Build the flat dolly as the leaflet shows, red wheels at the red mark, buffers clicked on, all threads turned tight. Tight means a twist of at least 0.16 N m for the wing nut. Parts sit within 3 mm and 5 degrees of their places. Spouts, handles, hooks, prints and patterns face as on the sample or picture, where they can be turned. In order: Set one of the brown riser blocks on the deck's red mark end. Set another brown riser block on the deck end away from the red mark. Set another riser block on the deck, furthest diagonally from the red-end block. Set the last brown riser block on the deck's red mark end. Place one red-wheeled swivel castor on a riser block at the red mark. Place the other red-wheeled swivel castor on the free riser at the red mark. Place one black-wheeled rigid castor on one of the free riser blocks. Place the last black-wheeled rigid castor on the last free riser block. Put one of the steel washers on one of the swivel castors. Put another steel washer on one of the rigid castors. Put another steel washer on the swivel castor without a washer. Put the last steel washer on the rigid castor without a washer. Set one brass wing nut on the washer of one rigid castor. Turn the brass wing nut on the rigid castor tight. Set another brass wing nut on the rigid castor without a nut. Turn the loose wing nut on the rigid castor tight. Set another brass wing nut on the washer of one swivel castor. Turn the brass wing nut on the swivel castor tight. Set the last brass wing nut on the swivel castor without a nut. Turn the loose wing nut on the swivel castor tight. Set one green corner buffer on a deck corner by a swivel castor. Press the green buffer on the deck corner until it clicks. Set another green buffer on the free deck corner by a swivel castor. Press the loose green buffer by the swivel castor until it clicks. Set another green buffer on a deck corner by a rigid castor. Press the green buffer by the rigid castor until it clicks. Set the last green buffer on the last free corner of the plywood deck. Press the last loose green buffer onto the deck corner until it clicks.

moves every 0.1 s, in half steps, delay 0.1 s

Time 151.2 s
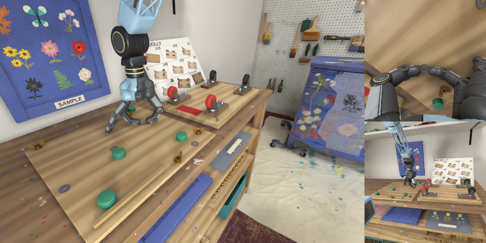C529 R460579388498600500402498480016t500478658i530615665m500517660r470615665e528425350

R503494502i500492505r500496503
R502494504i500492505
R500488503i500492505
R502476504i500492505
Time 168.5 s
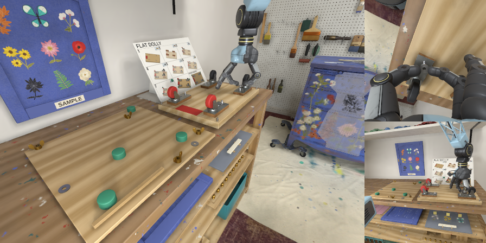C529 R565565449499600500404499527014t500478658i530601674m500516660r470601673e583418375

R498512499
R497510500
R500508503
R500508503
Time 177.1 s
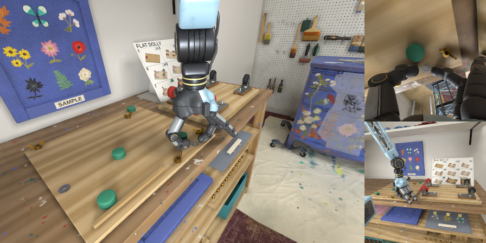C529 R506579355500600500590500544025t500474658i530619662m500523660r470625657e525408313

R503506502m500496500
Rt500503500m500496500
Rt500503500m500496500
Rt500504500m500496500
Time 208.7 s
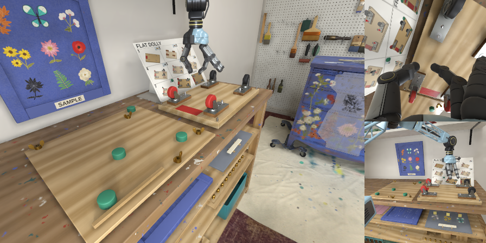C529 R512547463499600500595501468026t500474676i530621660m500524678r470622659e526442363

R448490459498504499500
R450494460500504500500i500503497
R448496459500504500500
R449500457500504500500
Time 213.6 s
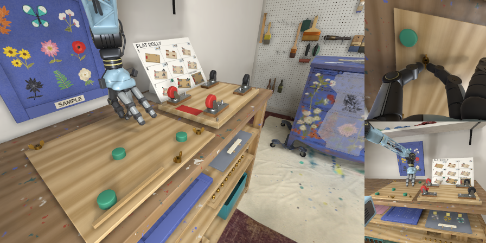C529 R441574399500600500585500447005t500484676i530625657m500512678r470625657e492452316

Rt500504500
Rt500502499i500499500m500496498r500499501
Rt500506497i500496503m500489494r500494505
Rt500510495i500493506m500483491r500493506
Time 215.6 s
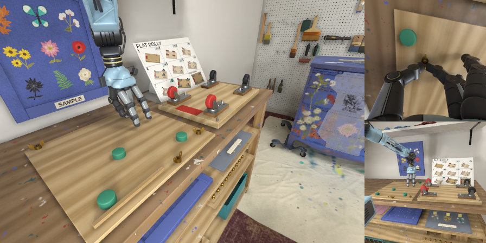C529 R441572398500600500585500447000t500487675i530595676m500508677r470595676e493450315

R554464521498496499500
R581442530498494499500
R605428539498494499500
R618418544500494497500e543418467
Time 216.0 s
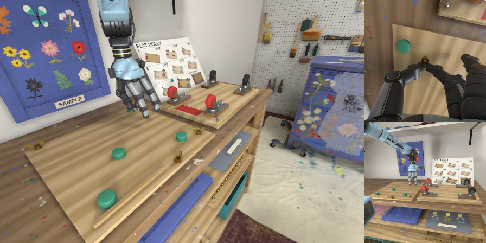C529 R452565402500600500586500450000t500487675i530595676m500508677r470594676e497442316

R624414545498492496500e546422466
R629422546498492496500
R630432547498492496500
R629452549498492496500
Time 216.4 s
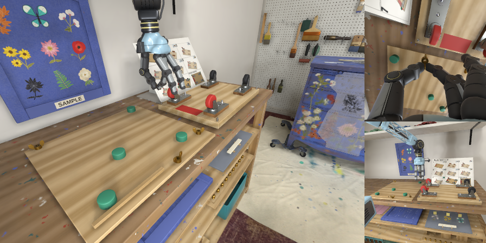C529 R480545412501600500589499455000t500487675i530595676m500508677r470594676e511424321

R627470549499492494500
R628488548499492494500
R628498548498492496500
R626502547498492496500
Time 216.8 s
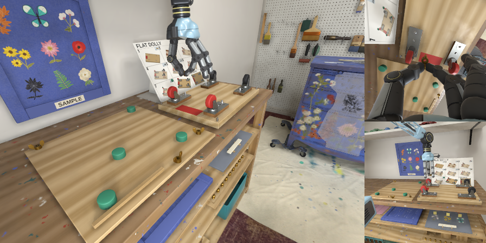C529 R503539420503600499592497460000t500487675i530595676m500508677r470594676e519419326

R628506548500494497500
R626514547501492496500
R626524547501492496500
R623540547501492496500e517488507
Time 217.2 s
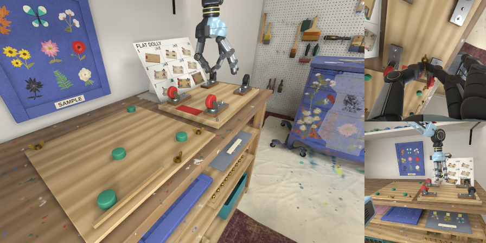C529 R530540430504600499594495465000t500487675i530595676m500508677r470594676e527417337

R622552546500494497500
R608562541500494497500
R590562536501494496500
R562554526
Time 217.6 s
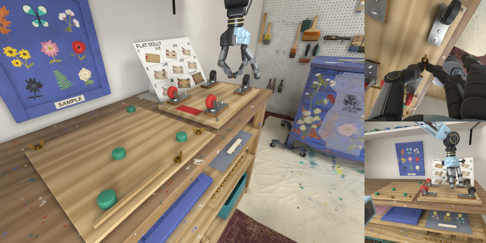C529 R557551439506600498595494471000t500487675i530595676m500508677r470594676e535423355

R537542516501498498500
R518528510
R505514506
R499506504
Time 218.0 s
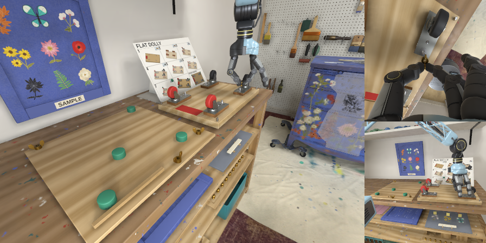C529 R565559442507600498596493472000t500487675i530595676m500508677r470594676e537426359

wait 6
R499502504
hold
hold
hold
R501504506
R499506509501500498500
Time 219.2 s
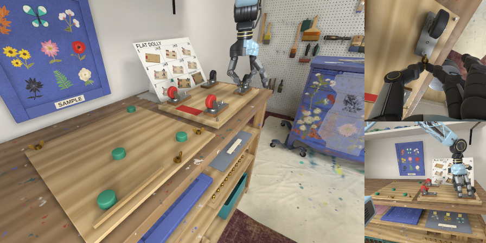C529 R565559442507600499596493472000t500487675i530595676m500508677r470594676e537426360

R499508512
R498510510
R500510510501500498500
R500508510
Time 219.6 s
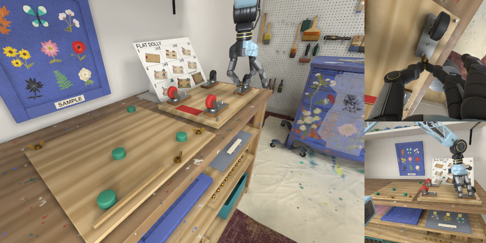C529 R564560443508600499596492472000t500487675i530595676m500508677r470594676e536428360

R499508509503500500500
R498508510
R499508509
R498508506
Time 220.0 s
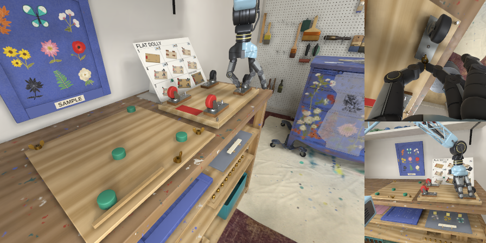C529 R564562445508600501596492472000t500487675i530595676m500508677r470594676e536429361

R500508503
R499508502
R500510503
R499512504
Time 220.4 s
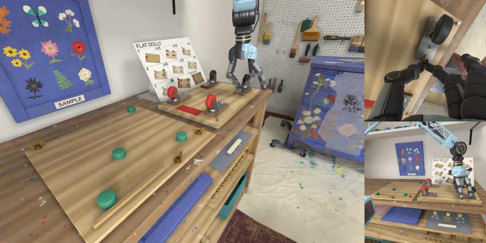C529 R564563445508600501596492472000t500487675i530595676m500508677r470594676e536429361

R499512504
R499510504
R499508504
hold
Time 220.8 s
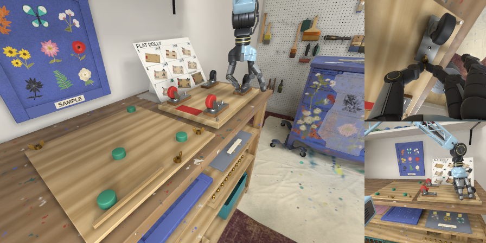C529 R564565445508600501596492472000t500487675i530595676m500508677r470594676e536430362

hold
Rt500505498m500492497
Rt500499500m500499500
Rm500501500
Rt500499500
Rt500499500m500500499
Rt500498500m500501500
Rt500494500i500502499m500505500r500502499
Rt500489500i500515492m500512500r500515492
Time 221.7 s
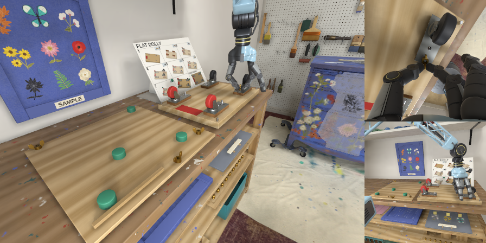C529 R564565445508600501596492472003t500485675i530595676m500511678r470594676e535430362

Rt500488500i500520489m500514500r500517491
Rt500487500i500517490m500514500r500517490
Rt500489500i500515490m500511500r500515490
Ri500512491r500513490
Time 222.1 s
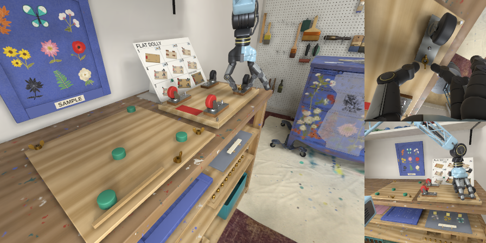C529 R564565445508600501596492472030t500472675i530613666m500525678r470612667e535430362

Rt500497500r500510492
Ri500504496r500506495
R506502502499500504500i500502498
R516502501499498512500
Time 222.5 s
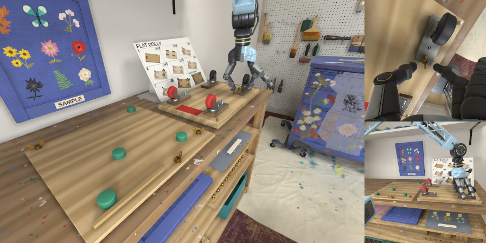C529 R564565445508600501596493472040t500467675i530623659m500530678r470624658e535430362

R524500504500498514500i500504496
R524496507499500509500
R515494518
R504496532i500503497
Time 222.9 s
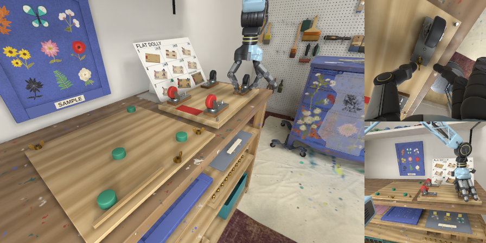C529 R569564446500600500596500472040t500467675i530622660m500530678r470624657e543427366

R509500540
R524504536
R536502522
R541502504i500503497
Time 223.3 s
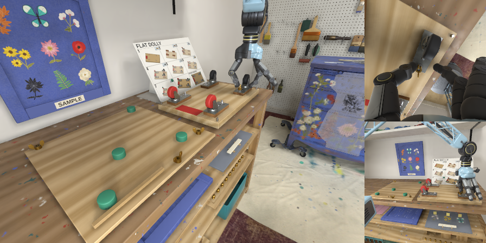C529 R572564452501600500596499472040t500467675i530621660m500530678r470624657e544430369

R537502489t500501500
R530504475500500500500
R517504465t500502500i500503497
R500502461t500503500
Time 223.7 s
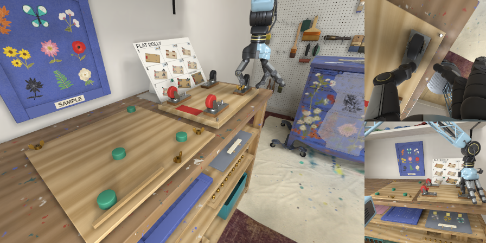C529 R579564447500600500596500472041t500466676i530620661m500530678r470624657e548427369

R484502464
R469502471i500503497
R459504486
R456504503i500503497
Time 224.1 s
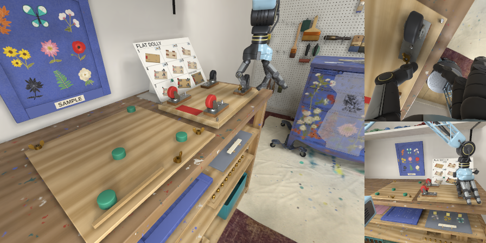C529 R574563441500600500596500472037t500470675i530618663m500530678r470624657e546424364

R459504520t500498501i500503497
R469504534t500497501
R482504543t500496501
R498504548t500496501
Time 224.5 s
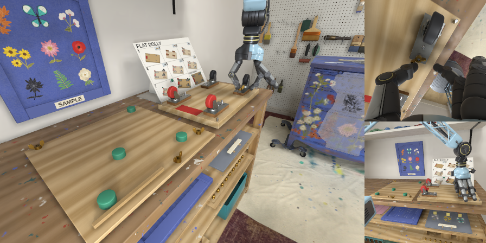C529 R568564445501600500596499472038t500469676i530616665m500530678r470624657e543427366

R516502543t500496501i500506495
R530502533t500497500
R539502520
R543504505i500505496
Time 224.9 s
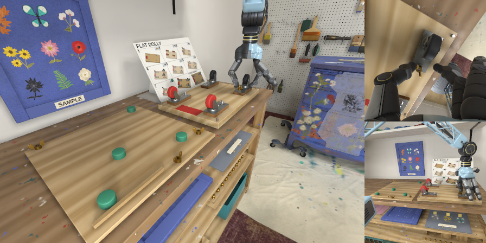C529 R571564451500600500596499472043t500464677i530618663m500530678r470624657e545430369

R538504488t500502499i500505496
R530502475t500504499i500505496e488444440
R515502464t500505499i500504496
R499502460t500506499i500503497
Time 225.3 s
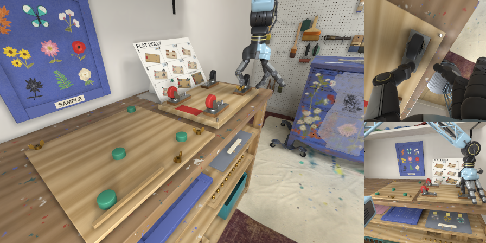C529 R579564448500600500596500472044t500464676i530622659m500530678r470624657e548428370

R484504464t500505499
R468504473
R459504486t500501500
R456504503
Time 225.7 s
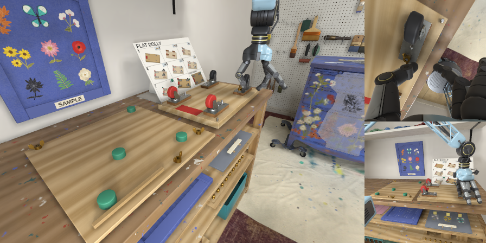C529 R575564441500600500596500472037t500471675i530624657m500530678r470624657e546425365

R459504520t500498501
R469504534t500496501
R483504542t500495501
R500502542t500495501
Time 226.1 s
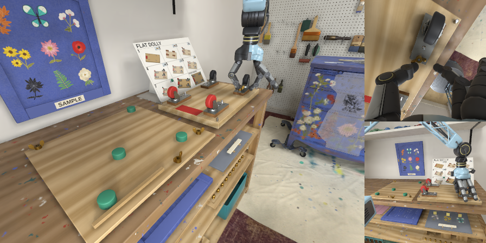C529 R568564446501600500596499472037t500470675i530624657m500530678r470624657e543428366

R508504530t500495501
hold
R502502504
hold
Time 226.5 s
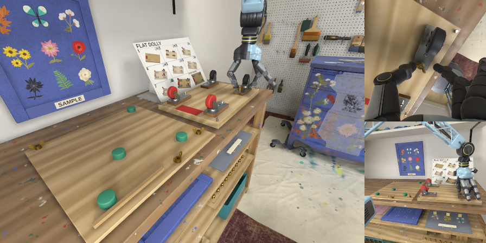C529 R569564449500600500596500472042t500465676i530624657m500530678r470624657e543430368

hold
Rt500501500
hold
R503502507t500502500
R509502516
R520502521t500503499
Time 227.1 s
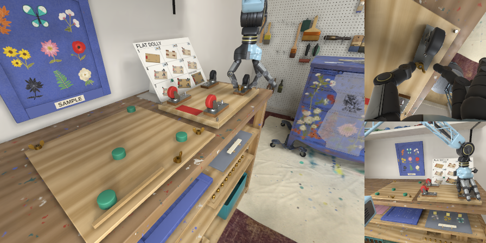C529 R569564449500600500596500472042t500465676i530624657m500530678r470624657e543429368

R534502521
R542504510t500503499
R541504494t500504499
R530504477
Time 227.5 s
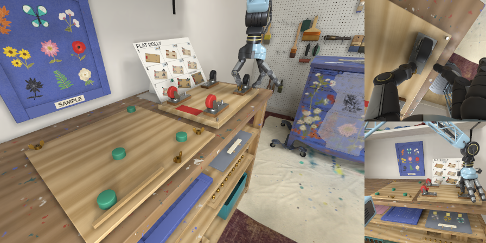C529 R575564451500600500596500472042t500465676i530624657m500530678r470624657e546430371

R520502468
R504502463t500504499
R488502465
R473504472t500502500
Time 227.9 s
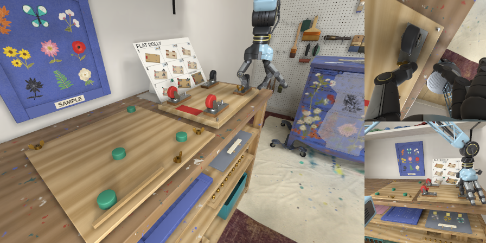C529 R578564443500600500596500472037t500470675i530625657m500530678r470624657e548425367

R463504484
R460504499t500498501
R459504513
R466504528t500495501
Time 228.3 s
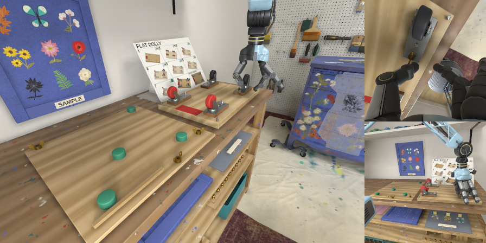C529 R572564441500600500596500472035t500472675i530625657m500530678r470624657e545424364

R477504540t500494501
R493504544t500494501
R508502545t500494501
R524502539t500496501
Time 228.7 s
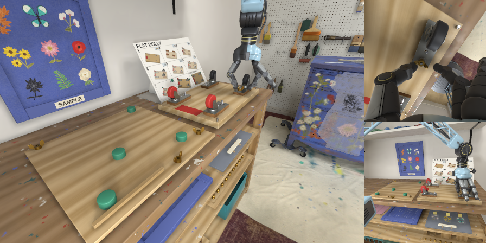C529 R568564448501600500596499472040t500467676i530625657m500530678r470624657e543428366

R534502529
R540504513
R540504499t500502500
R533502484t500503500e491450447
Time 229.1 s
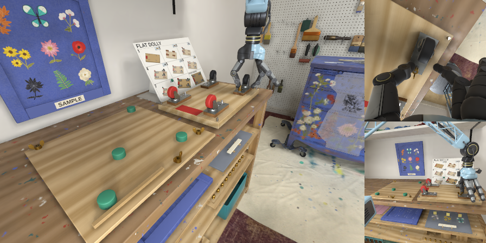C529 R574564452500600500596500472044t500463677i530625657m500530678r470624657e546431371

R527502472t500504499
R512502465t500505499
R496504461t500506499
R480504466t500505499
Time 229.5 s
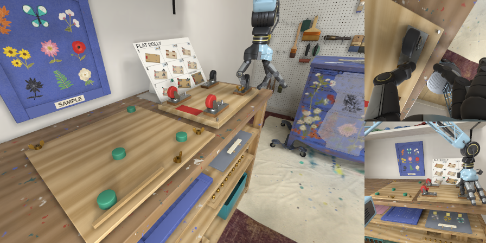C529 R579564446500600500596500472042t500465676i530625657m500530678r470624657e548428369

R467504474
R461504490
R458504505
R461504521t500497501
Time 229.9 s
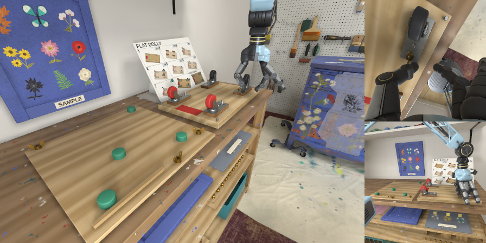C529 R573564441500600500596500472036t500471675i530625657m500530678r470624657e545425365

R469504534t500496501
R482502539t500495501
R497502539t500495501
R507502532500494500500
